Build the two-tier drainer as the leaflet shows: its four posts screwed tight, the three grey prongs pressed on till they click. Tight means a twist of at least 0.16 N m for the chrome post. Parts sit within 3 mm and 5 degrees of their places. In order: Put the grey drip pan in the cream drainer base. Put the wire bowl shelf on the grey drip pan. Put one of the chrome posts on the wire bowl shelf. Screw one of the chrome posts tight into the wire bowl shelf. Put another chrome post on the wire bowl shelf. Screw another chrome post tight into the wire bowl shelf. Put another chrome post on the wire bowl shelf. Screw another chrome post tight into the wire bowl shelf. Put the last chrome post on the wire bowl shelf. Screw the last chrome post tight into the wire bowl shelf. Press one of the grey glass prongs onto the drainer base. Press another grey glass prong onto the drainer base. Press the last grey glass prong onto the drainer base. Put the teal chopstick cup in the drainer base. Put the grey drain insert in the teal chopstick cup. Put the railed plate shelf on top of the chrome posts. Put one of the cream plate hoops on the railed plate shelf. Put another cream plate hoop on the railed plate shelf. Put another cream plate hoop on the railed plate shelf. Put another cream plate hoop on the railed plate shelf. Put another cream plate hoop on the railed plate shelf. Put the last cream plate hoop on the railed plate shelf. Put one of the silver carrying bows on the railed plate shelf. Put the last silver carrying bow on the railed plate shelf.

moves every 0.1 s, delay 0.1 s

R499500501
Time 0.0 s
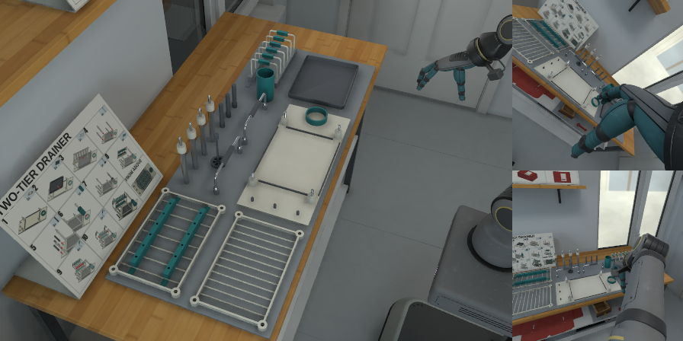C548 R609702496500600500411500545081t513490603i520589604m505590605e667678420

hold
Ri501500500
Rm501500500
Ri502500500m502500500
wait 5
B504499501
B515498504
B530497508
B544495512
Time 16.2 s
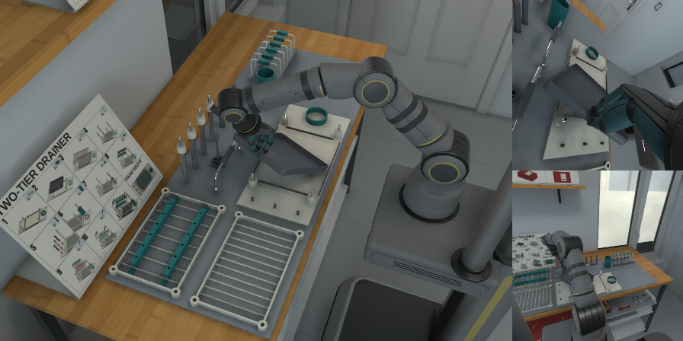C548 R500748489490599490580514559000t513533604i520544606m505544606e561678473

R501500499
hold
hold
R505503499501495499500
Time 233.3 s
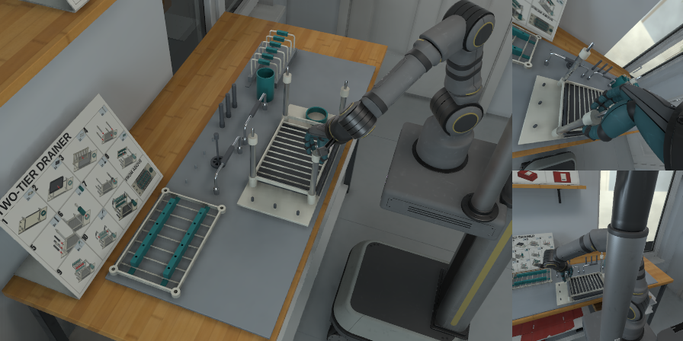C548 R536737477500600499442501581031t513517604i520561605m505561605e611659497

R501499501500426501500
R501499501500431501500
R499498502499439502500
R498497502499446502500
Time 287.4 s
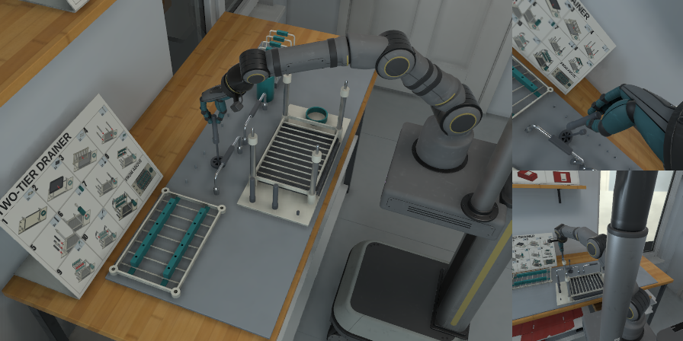C548 R472730499500600500408500540006t513529604i521546605m506548605e576679499

R528495448500513500500
R542494457500517500500e527479478
R554493464500520500500
R563493471500523500500
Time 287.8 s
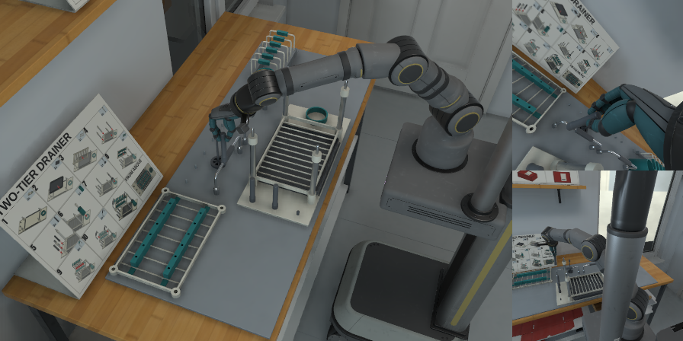C548 R481729483500600500415500552006t513529604i521546605m506548605e580676490

R568492474500525500500
R571492476500526499500
R572492477500527499500
R572493478500527499500
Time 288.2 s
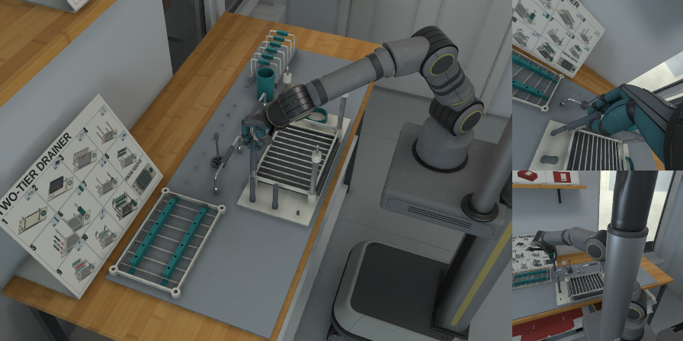C548 R501727475499600500430499572006t513529604i521546605m506548605e592668487

R568496480500525499500
R558501483500521499500
R545508487500517499500
R532515491500512499500
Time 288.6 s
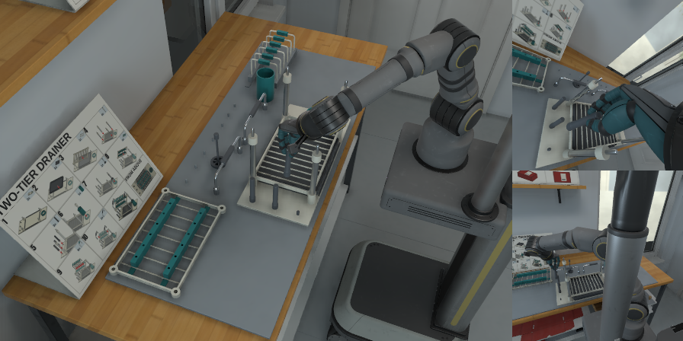C548 R520726468499600500450500587006t513529604i521546605m506548605e602663486

R521520494500508499500
R513526497500505499500
R508530499
R504534500
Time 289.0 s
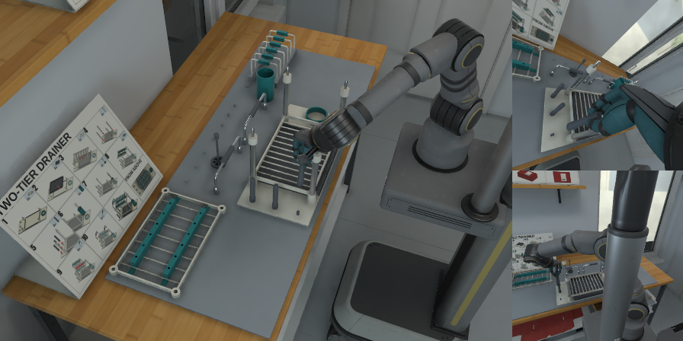C548 R527732466499600500458500591006t513529604i521546605m506548605e604663486

R502536501
R501537501
R500538501
R500537501t503514495i497492497m499492496
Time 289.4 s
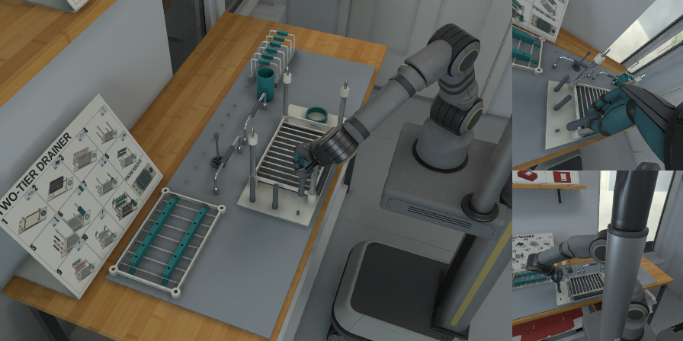C548 R528743466500600500459500591006t513529604i521546605m506548605e602664483

R500537501
R500533502
R500528502
R500519502
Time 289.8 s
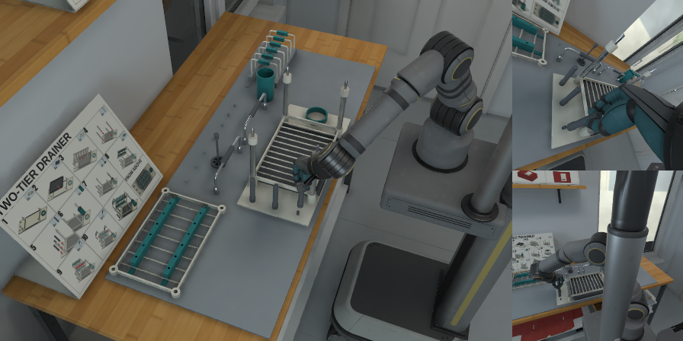C548 R528753466500600500459500591006t513529604i520547605m505548605e598667480

R500510501
hold
hold
hold
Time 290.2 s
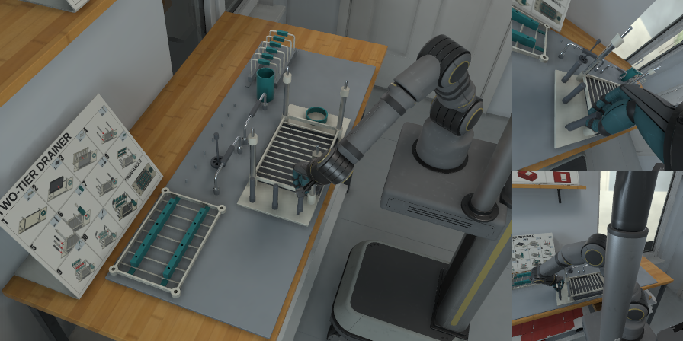C548 R528758466500600500459500591006t513529604i520547605m505548605e597668479

R499501501501500500500
R497503501502500499500
R497505501503500499500
R497506501t501514495
R498507501502500500500
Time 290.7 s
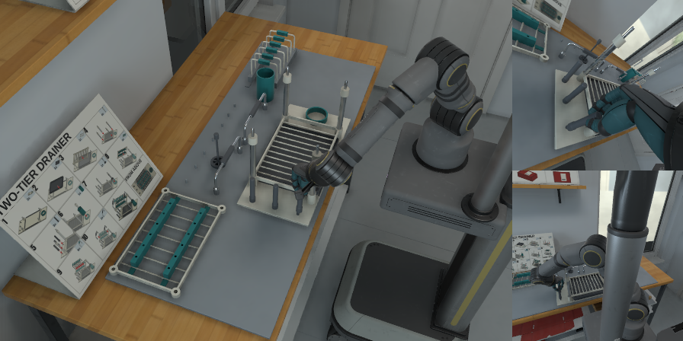C548 R527759466500600502459499591006t513529604i520547605m505548605e596669478

R499507501
hold
R500503501
hold
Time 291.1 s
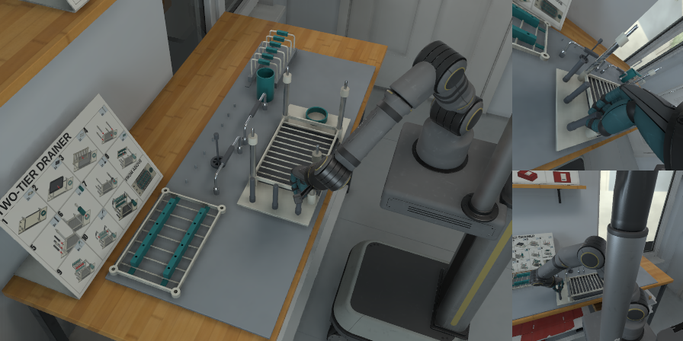C548 R527761466500600504459497591006t513529604i520547605m505548605e595670477

hold
R500500501
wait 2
R500502501
R500505501t500514495
R500508501
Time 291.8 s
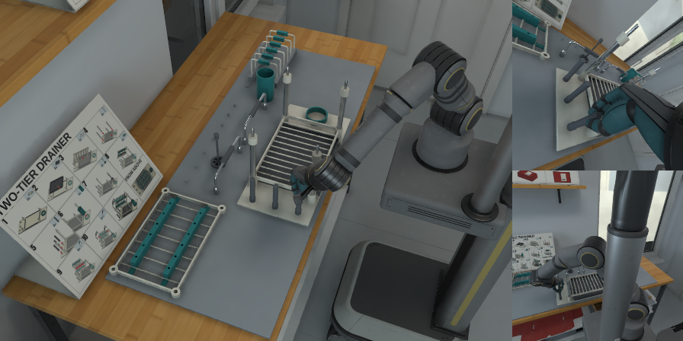C548 R527761466500600504459497591006t513529604i520547605m505548605e595671477

R500509501
R500509501
R500510501
hold
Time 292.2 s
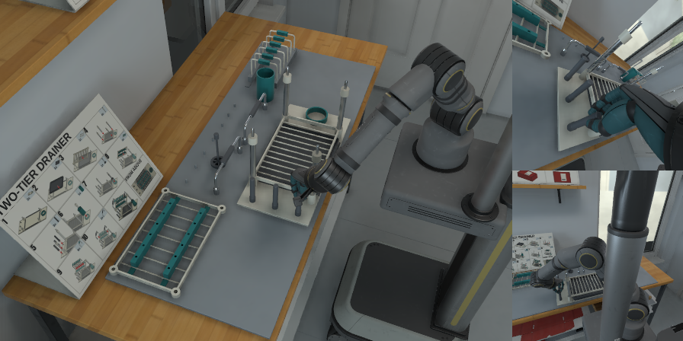C548 R527763466500600504459497591006t512529604i519547605m505548605e594671476

hold
hold
Rt502515495i499493497m500494497
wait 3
R500508501t501511496i499494498m499495498
Rt500504499i500498499m500498499
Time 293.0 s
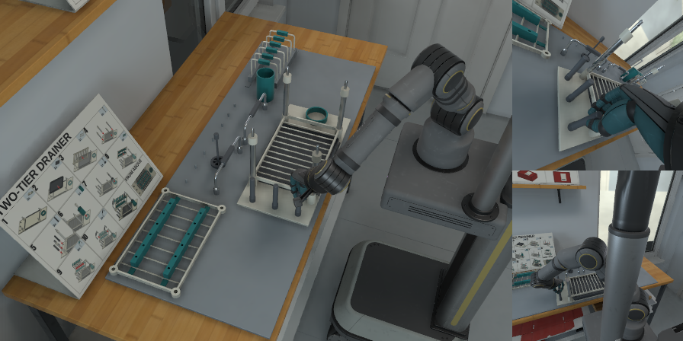C548 R527764466500600503459497591006t512529604i520546605m506548604e594672476

Rt500499500i500501500m500501500
Rt500498500i500502500
Rt500498500i500502500m500502500
Rt500498500i500502500m500503500
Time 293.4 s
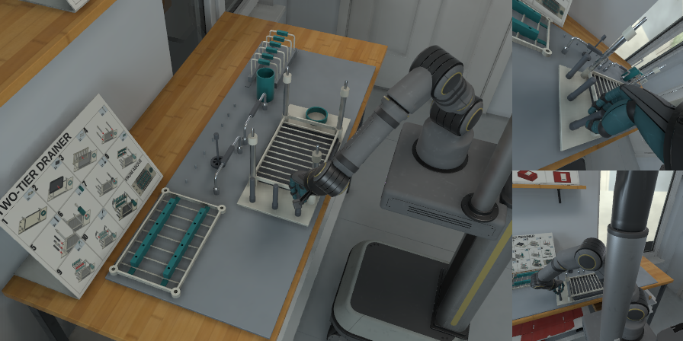C548 R527765466500600504459497591010t512527604i521548605m505549604e593672475

Rt500494500i500508500m500506500
Rt500493500i499510500m500508501
hold
Rm500504501
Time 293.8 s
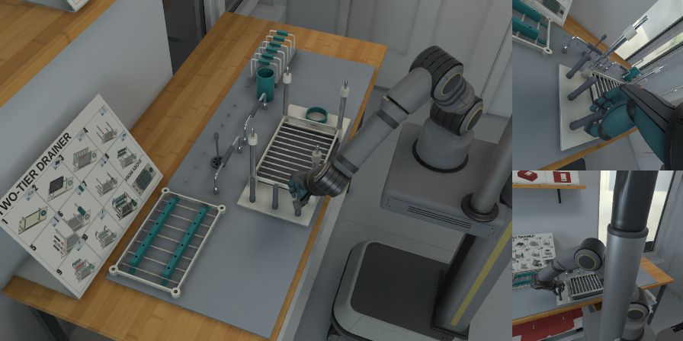C548 R527766466500600504459497591023t512521604i520556605m505556604e593672475

Rt501499501
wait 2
R500485501t500494500i500506500m500506500
R500469501t500489500i500512501m500512501
R500452501t500484500i500516500m500516500
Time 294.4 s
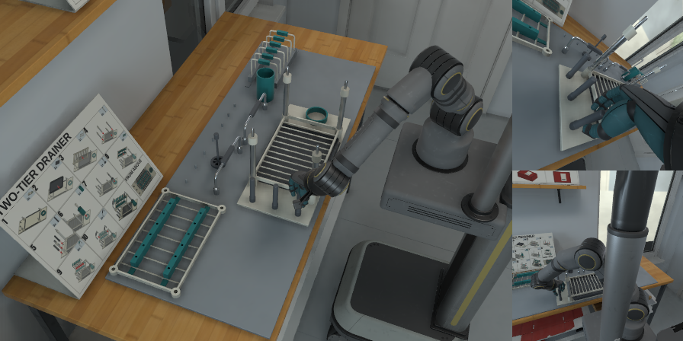C548 R527765466500600504459497591030t513518605i520560605m505560605e593672475

R500443502t500482500i500517500m500518500
R500438502t500486500i500513500m500514500
R500436501m500508500
R500436501
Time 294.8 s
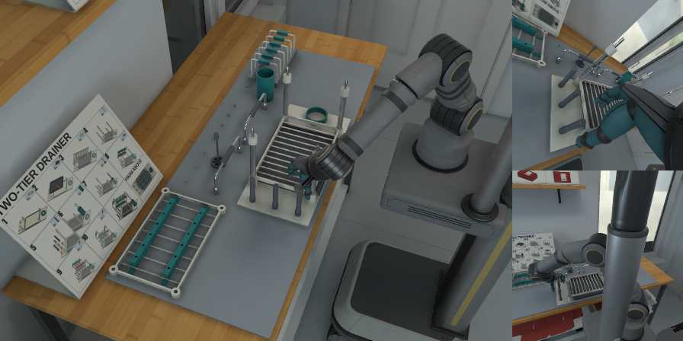C548 R527752466500600503459497591065t513501605i520578606m506578606e598667480

R500436502
R500440506
R499445512
R497456525500498499500
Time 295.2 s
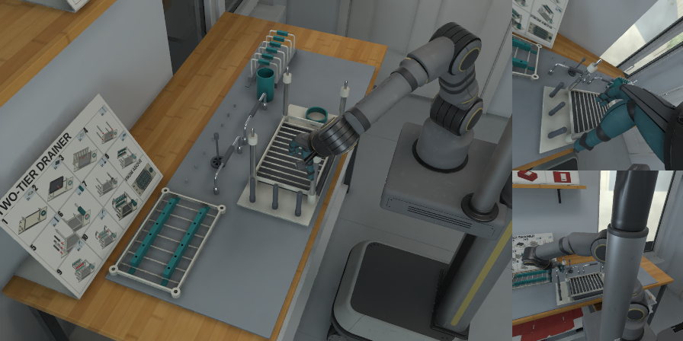C548 R527733466500600503459497591075t513495605i520583606m506583606e603664484

R494468539500496500500
R491481555500493500500
R489492566500492500500
R489498574499491500500
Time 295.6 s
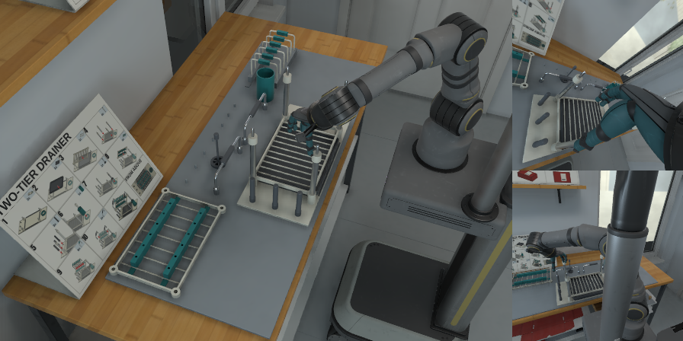C548 R526720473500600503457497590075t513495605i520583606m506583606e607661490

R489501577499491500500
R489502578499491500500
R488502578500491500500
R488502578500491500500
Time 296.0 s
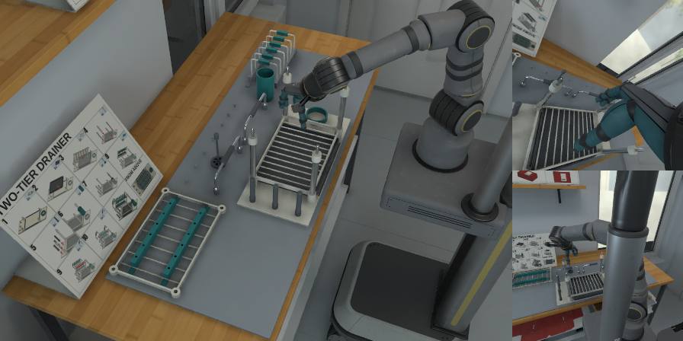C548 R522719494500600502449498586075t513495605i520583606m506583606e611658498

R488502578500491500500
R489502578499491500500
R489502578499491500500
R488502578500491501500
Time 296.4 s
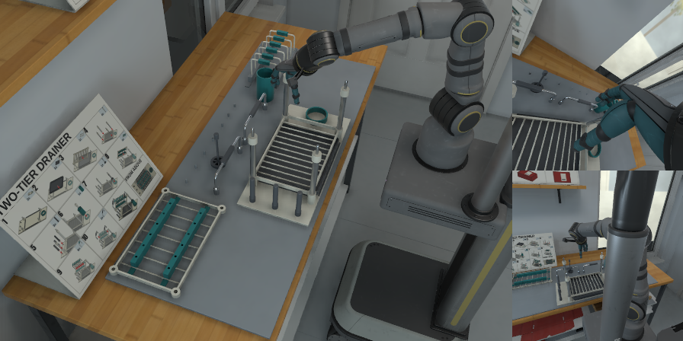C548 R518720520501600502440499580075t513495605i520583606m506583606e612658501

R488501578500491501500
R488502578500491501500
R489501578500491501500
R488502578500491501500
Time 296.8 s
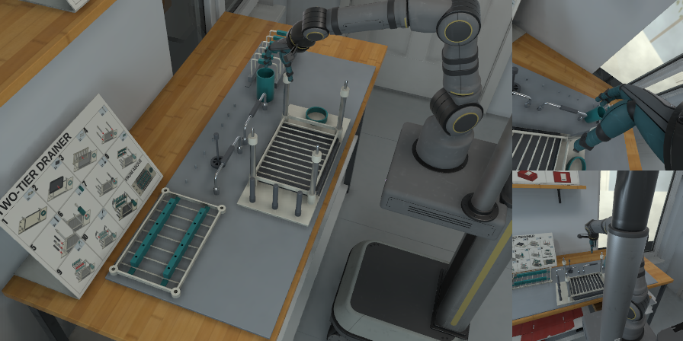C548 R514721543501600501433500574075t513495605i520583606m506583606e607659504

R488502578500490501500
R488503578500490500500
R489504576500491500500
R490511569500492501500
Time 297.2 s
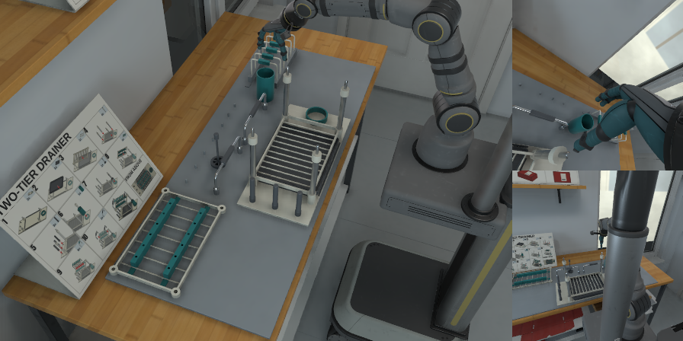C548 R510721566501600500426500567075t513495605i520583606m506583606e597663510

R492521559500493501500
R494536544500494501500
R496548530
R498557517
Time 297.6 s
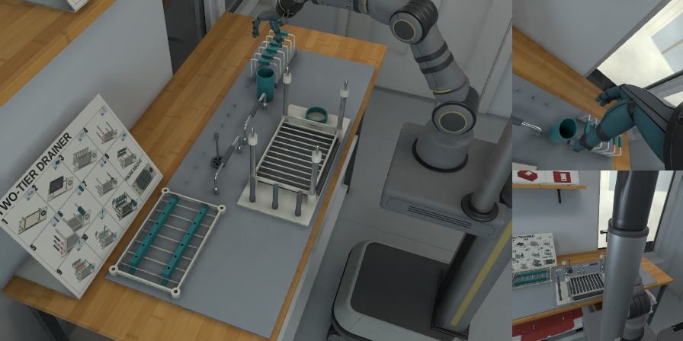C548 R507726585501600500421501561075t513495605i520583606m506583606e589670522

R499560508
R500557502
R501550501
R501540500
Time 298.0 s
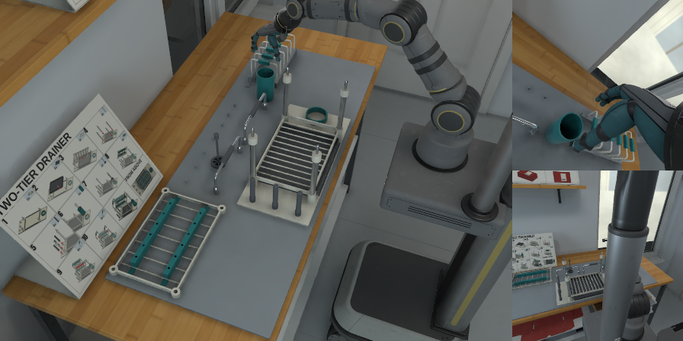C548 R507743589500600500420500560075t513495605i520583606m506583606e586675526

R501531500
R500520500
hold
hold
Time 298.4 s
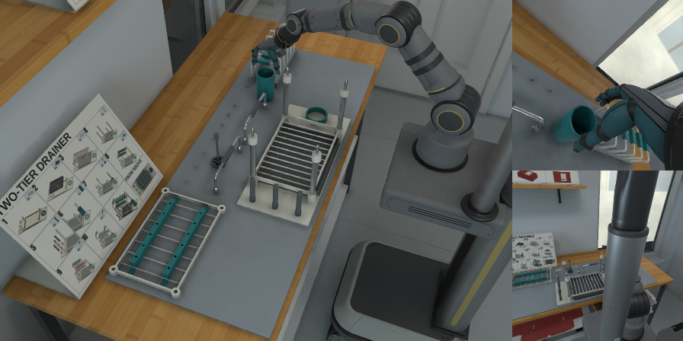C548 R507754589500600500420500560075t513495605i520583606m506583606e584678528

hold
hold
hold
R500507500500499500500
R499514499
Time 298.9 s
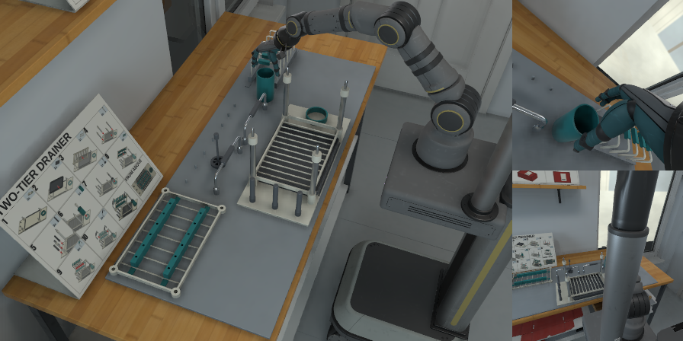C548 R507755589500600500420500560075t513495605i520583606m506583606e584678528

R500518499
R500518499
R500512500
hold
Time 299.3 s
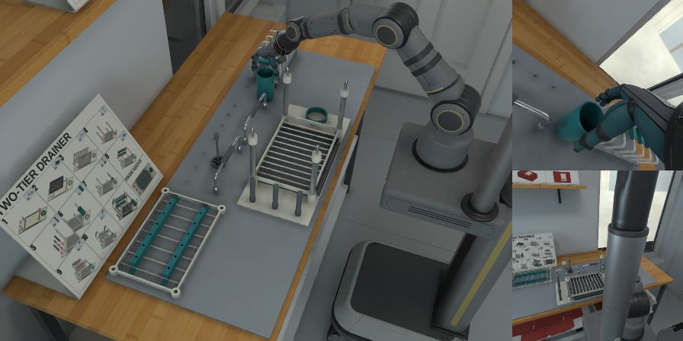C548 R507760589500600500419500559075t513495605i520583606m506583606e583679529

R500503500
Rt500502500i500498500m500498500
Rt500504500i500496500m500496500
Rm500496500
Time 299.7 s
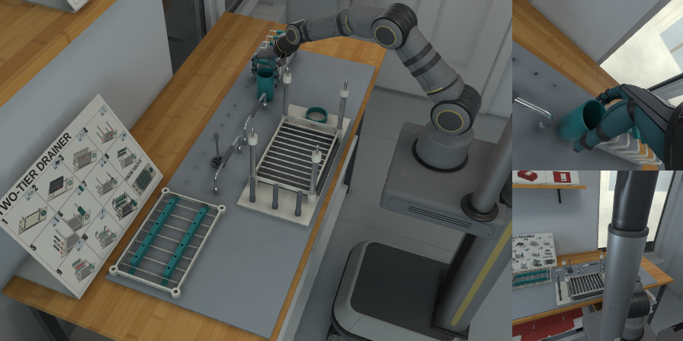C548 R507762589500600500419500559074t513496605i520583606m506583606e582680530

Rt500503500i500497500m500496500
Rt500503500i500496500m500496500
Rm500495500
Rt500503500i500497500m500495500
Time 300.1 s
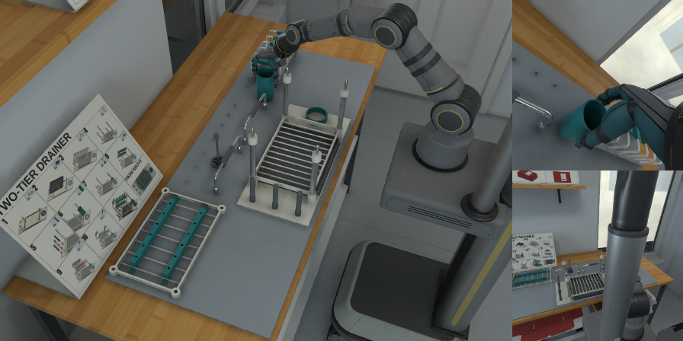C548 R507762589500600500419500559065t513500605i520578606m505578606e582680530

Ri500497500m500495500
Rt500502500i500497500m500495500
Rt500502500i500497500m500495500
Rt500502500i500496500m500495500
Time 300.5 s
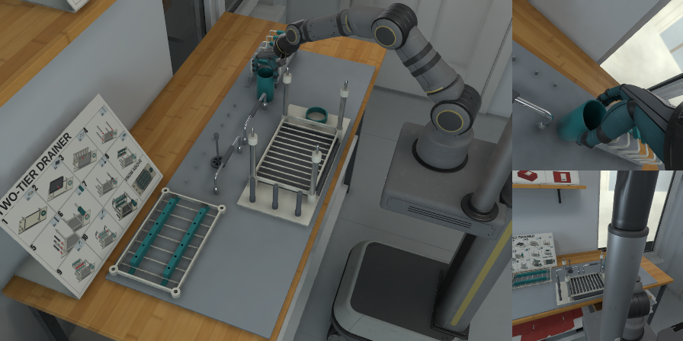C548 R507762589500600500419500559058t513503605i520574606m505573606e582680530

Rt500499500m500500499
Rt500497500i500496500
Ri500496500m500501500
Rt500501500i501500500m500499500
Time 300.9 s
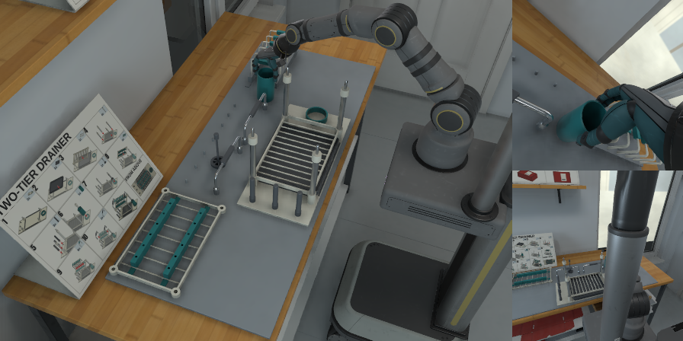C548 R507762589500600500419500559056t513502605i520570606m505571605e582680530

Rt500507500i500499500m500496500
Rt500512500i500496499m500494499
Rt500512500m500494499
Rt500511500i499493500m500493499
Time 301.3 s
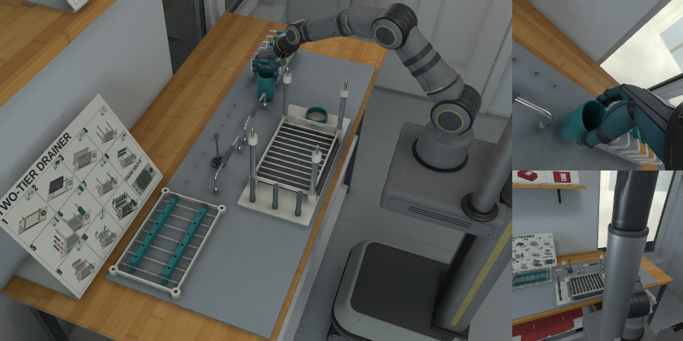C548 R507762589500600500419500559052t513504605i520569605m505569605e582680530

Rt501512500i499493500
hold
hold
R500484500
R500467500
